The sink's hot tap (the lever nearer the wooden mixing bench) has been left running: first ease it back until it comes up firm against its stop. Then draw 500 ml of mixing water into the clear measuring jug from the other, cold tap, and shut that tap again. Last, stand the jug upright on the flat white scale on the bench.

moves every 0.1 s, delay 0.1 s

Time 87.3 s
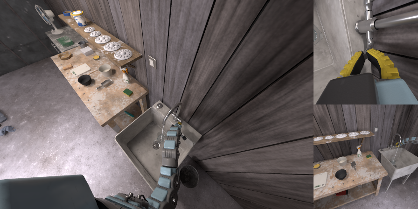C558 R551718334536572559537431562005e520670239

hold
hold
hold
hold
hold
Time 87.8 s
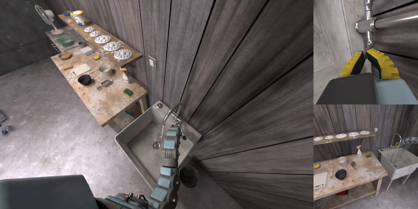C558 R551718334536572559537431562005e520670239

hold
hold
hold
hold
hold
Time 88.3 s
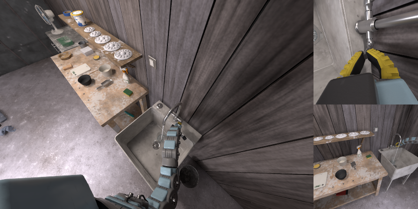C558 R551718334536572559537431562005e520670239

hold
hold
hold
hold
hold
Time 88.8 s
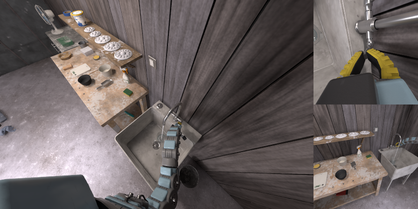C558 R551718334536572559537431562005e520670239

hold
hold
hold
hold
hold
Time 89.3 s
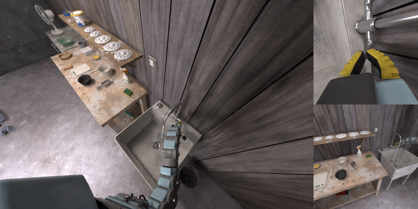C558 R551718334536572559537431562005e520670239

hold
hold
hold
hold
hold
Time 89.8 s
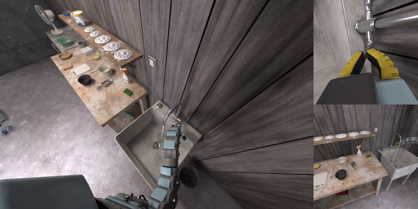C558 R551718334536572559537431562005e520670239

hold
hold
hold
hold
hold
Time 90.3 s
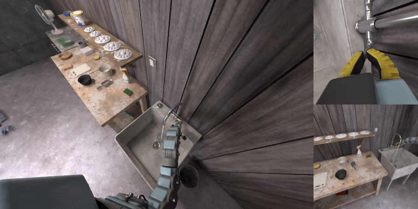C558 R551718334536572559537431562005e520670239

hold
hold
hold
hold
hold
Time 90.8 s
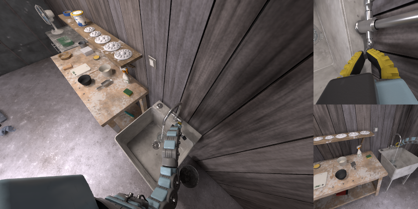C558 R551718334536572559537431562005e520670239

hold
hold
hold
hold
hold
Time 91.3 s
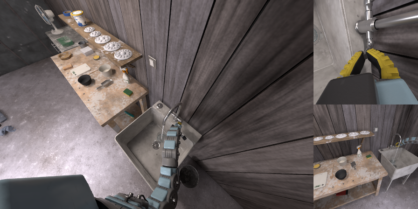C558 R551718334536572559537431562005e520670239

hold
hold
R501496503497500503500
R505490507494500506500
R511484513492500508500
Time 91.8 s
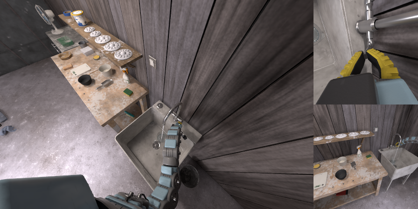C558 R552715335532578554542437566005e523667242

R515483518492500509500
R518484520492500509500
R517489520493499508500
R514494516494499506500
R511497513496500504500
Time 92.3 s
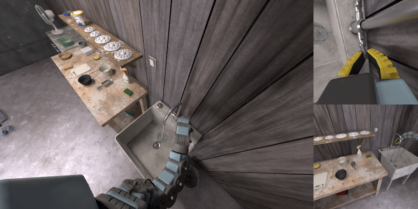C558 R560710343520588543549453573006e532658259

R508499511497500502500
R508500511499500501500
R508501511
R508502511
R505502508501499499500
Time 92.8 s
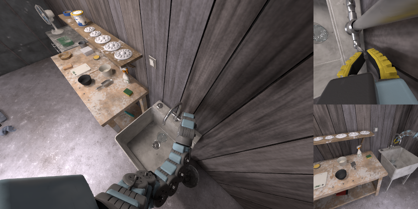C558 R563709346517590540551458575007e535655267

hold
R505500508501500499500
hold
R505500507
R502500505
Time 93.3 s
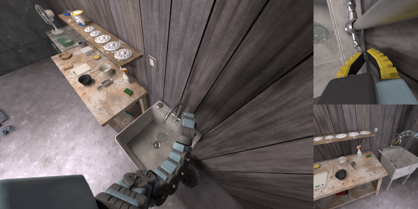C558 R563709346516590539551458575007e535655267

R500499503502500499524
R500500503
hold
hold
R500498499500500500503
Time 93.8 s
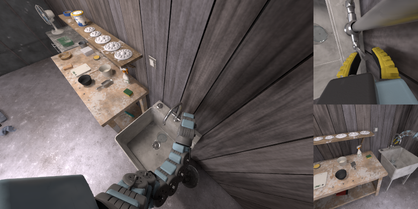C558 R563709347517590541550457575036e534656266

R498489495
R494481490
R486487478502500499500
R477498466505500499500
R473510458506499500500
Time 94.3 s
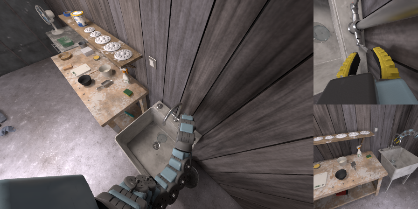C558 R557703337519588544550453573037e533656253

R472517459507499500503
R471525461508499500500
R472529465508500500504
R480527475507505504500
R487522485506509508500
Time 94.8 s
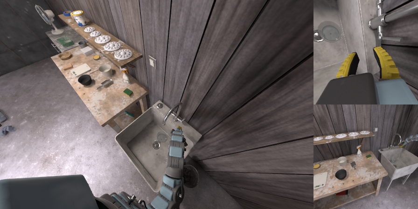C558 R543717317519581555554444563042e520666226

R491518491504512510500
R492518491503514511500
R492517494504514512500
R493518495504514512503
R493519495503514511500
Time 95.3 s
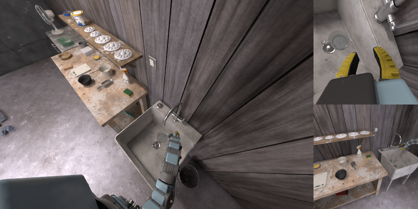C558 R538727313516581556579456542046e509674223

R493519496503514511500
R494520497503515511500
R494521497503515511500
R493522497503514511500
R494522497503514511503
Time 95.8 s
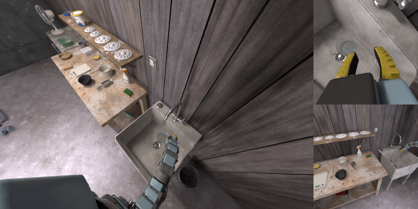C558 R535739312514581556595473515046e499681225

R494521498504514511500
R494521497503514511500
R493523496503515511500
R494522497503515511500
R494521497503514511500
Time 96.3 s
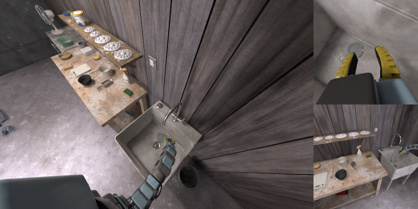C558 R532751310512580558599494487050e491686228

R494521498503514511503
R493522497503514511500
R494522497503515511500
R494523496503515511500
R493521497503514511500
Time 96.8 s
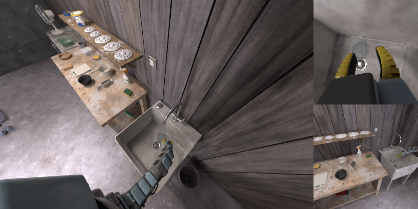C558 R528764309511579560590517461054e486690231

R494519497502513510500
R495516497502511508500
R497511498501507506500
R498507499500504504500
R500503500500502501500
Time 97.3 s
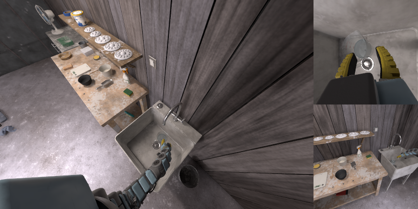C558 R527770308511579560581528449054e485692233

hold
hold
hold
hold
R502502510
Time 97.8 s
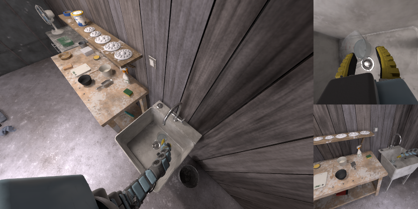C558 R527771309511579560581528448054e484692233

R504506519
R507514524
R505524520
R502527513
R501527506
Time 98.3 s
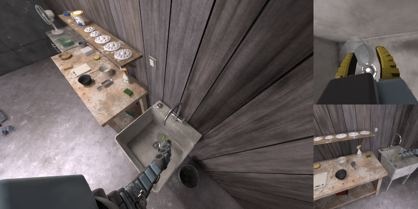C558 R529780319511578561581529449054e494693245

R500524500
R500519499499500500460
R500512498499500500460
R501505499499500501460
R500502499499500501464
